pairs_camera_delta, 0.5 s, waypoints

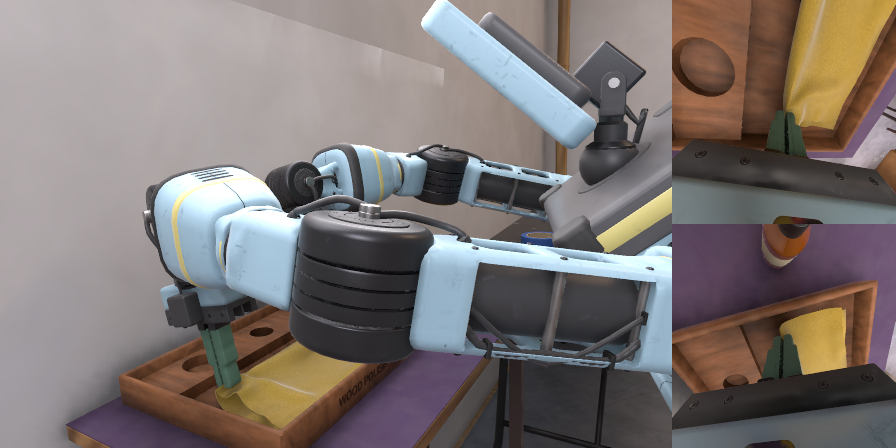R -18 144 790, 23 97 7, 81 -15 -57, 2. L -132 184 613, 23 97 7, 80 -15 -58, 2. Base. Camera 327, -6 -98 -18

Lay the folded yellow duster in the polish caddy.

R: position x=-14 y=+16 z=+14 rotation rx=-0.4 ry=+0.2 rz=-0.8 grip=+14 | L: position x=-15 y=+15 z=+14 rotation rx=-0.7 ry=+0.3 rz=-1.0 grip=+14 | base forward=+0 left=+0 turn_left=+0.0
